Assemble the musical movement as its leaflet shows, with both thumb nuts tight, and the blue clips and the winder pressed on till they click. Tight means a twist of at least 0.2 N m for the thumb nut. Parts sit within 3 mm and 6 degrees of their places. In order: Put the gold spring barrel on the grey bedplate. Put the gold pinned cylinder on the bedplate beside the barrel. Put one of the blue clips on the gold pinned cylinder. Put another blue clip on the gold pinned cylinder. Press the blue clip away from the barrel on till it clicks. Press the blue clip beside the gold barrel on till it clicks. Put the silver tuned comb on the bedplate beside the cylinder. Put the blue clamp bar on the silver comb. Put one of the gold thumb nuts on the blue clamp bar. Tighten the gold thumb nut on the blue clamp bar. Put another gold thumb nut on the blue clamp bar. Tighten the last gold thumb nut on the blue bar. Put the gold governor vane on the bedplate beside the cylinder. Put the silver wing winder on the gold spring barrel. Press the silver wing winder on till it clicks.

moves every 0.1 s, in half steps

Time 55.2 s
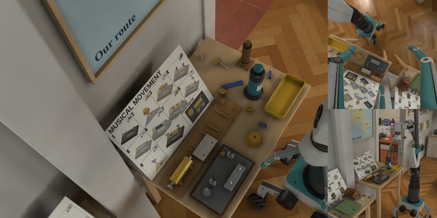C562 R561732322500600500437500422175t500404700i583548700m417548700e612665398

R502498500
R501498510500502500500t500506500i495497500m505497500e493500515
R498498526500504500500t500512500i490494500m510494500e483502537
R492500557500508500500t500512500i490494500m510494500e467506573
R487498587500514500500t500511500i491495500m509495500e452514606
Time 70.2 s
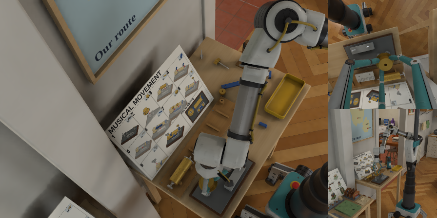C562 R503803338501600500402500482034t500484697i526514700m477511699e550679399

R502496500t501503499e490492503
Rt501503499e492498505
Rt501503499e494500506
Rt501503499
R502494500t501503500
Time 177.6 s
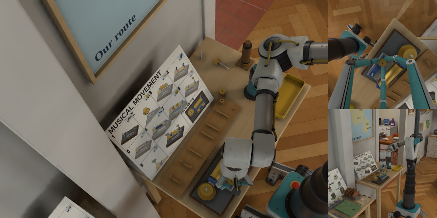C562 R522815340500600500413500549019t500484697i517503699m489510698e562746422

Rt501536484i443489470m535460473
hold
hold
R500498498t501536484i443489470
hold
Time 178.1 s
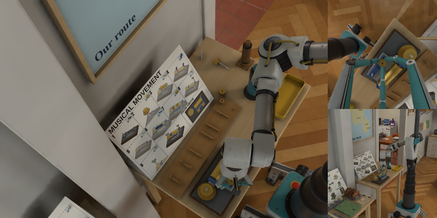C562 R522815340500600500412500548019t500484697i516505699m487509698e562746422

R500498498500504500500
R500496498500514500500
R500496498500526500500
R500496498500526500500t501536484i444489469m537461472
hold
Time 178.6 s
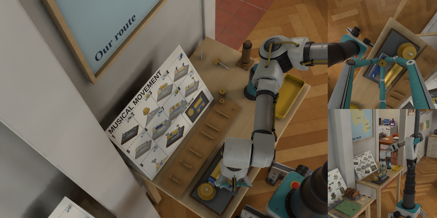C562 R522815340500600500417500556019t500484697i515506699m487508698e562747422

Rt501536484
hold
Rt501537484i446483469m540462471
Rt500533486i497478497m535498485
Rt500493504i543507521m490522510
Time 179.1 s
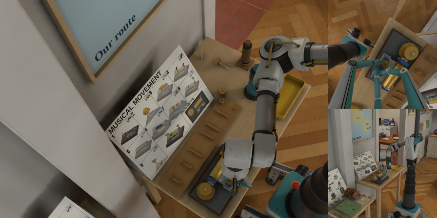C562 R523814339501600500419501559023t500491696i473502683m494483690e563748422

Rm490522510
Ri532510511
Rt500496501i528509509m497512503
Rt500501500i530509510m503504500
R498506494500494500500t500496500i535513510m498506500
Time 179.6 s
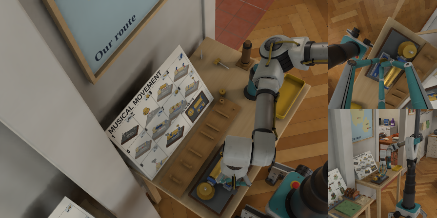C562 R522813340500600500419500559011t500484700i498503693m485505699e562747422

R500508494500482500500t500493500i541516509m495507500
R498508494500474500500t500493500i545517509e494486504
R500510494500474500500i544517508m497502500
R497510492500480500500i544517508
R499512492500488498500i542518508
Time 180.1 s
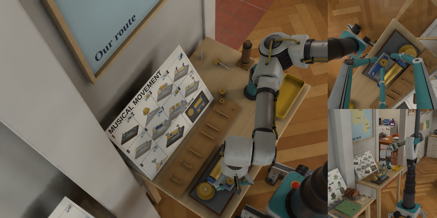C562 R522814340500600500412500547051t500476700i544520702m480512699e561745422

R500508494i504503501
Ri477492498
Ri473489497
Ri483493498
Ri492497499
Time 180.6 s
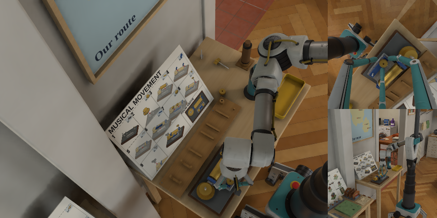C562 R522814340500600500411500546036t500476700i523513700m480512699e561745422

hold
R500494498t500498500i500501500m498501500
R500478498
R500460504500494500500
R499448534500472500500i501500500
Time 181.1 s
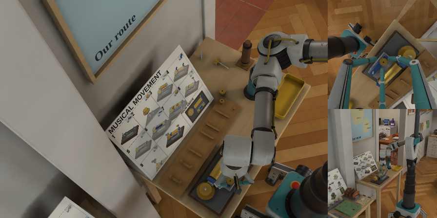C562 R522812340500600500411500545038t500474700i522513700m478513699e561744423

R497450572500446500500
R493464615500418500500
R493480641500398500500
R490490657500386500500
R492496661500380500500
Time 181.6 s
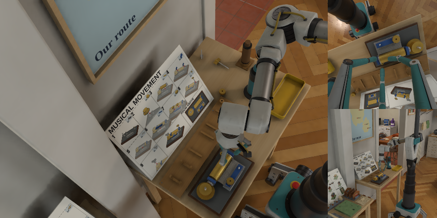C562 R520805365500600500401500484038t500474700i522513700m478513699e568734440

R490496663500378500500
R492498661502378500500e575442593
R490498661502378500500e574442583
R492500661502380500500e576446574
R494502661500382500500
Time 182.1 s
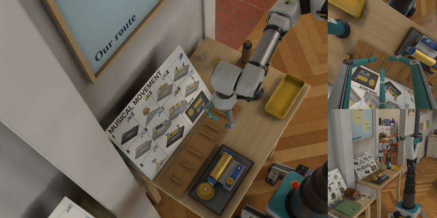C562 R518805399500600500446500416038t500474700i522513700m478513699e583723460

R498506663500384500500
R504514662502390500500
R512524656502400500500
R519538643502414500500
R523550621502430500500
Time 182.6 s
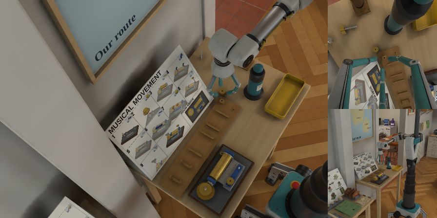C562 R520810431500600500514499401038t500474700i522513700m478513699e599718470

R518558579500454500500e539512515
R511556541
R503540512502490500500
hold
R500506498
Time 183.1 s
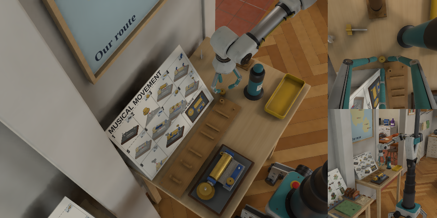C562 R522819439501600500530500404038t500474700i522513700m478513699e603720471

hold
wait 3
R500512496500504502500
R498528496500508502500
R498544496
R498550496500506502500
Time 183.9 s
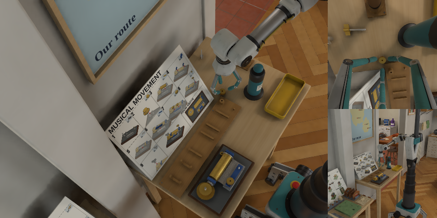C562 R522823439500600500527500404038t500474700i522513700m478513699e603723471

R500544496
R500534498
R500520498500500500500
hold
hold
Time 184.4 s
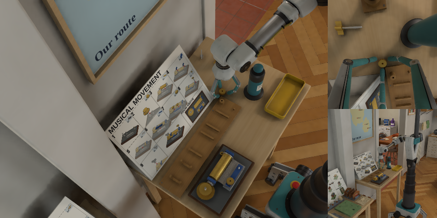C562 R521830438500600500526500403038t500474700i522513700m478513699e603727470

hold
hold
Rt500506500i495497500m505497500
Rt500511500i490494500m510494500
Rt500512500i489494500m510494500
Rt500504498i494497498m505497498
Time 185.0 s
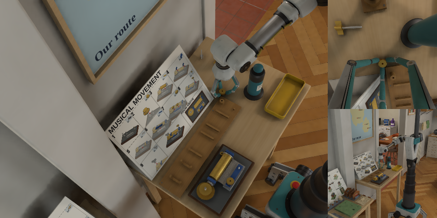C562 R521830438500600500526500403023t500483700i516509700m484509700e603727470

Rt500509496i487493494m512493495
Rt500515494i480488491m520489491
hold
Rm520489492
Ri482488492
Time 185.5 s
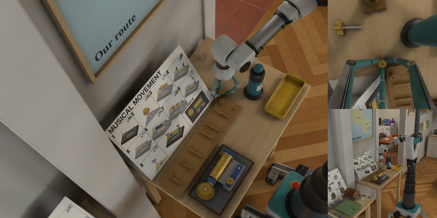C562 R522830438500600500526500403021t500484699i514509699m485508699e603727470

hold
Rm520490492
hold
R502494498
R502478498
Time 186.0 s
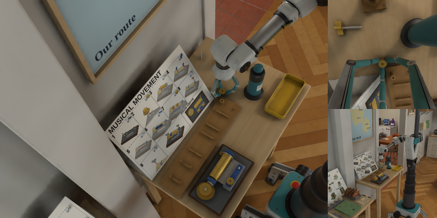C562 R522830438500600500526500403021t500484699i515509699m485509699e603727470

R502456496
R503426486500494500500
R504404468500480500500e503450512
R503404428500450500500e484448503
R501416388500420500500e461452491
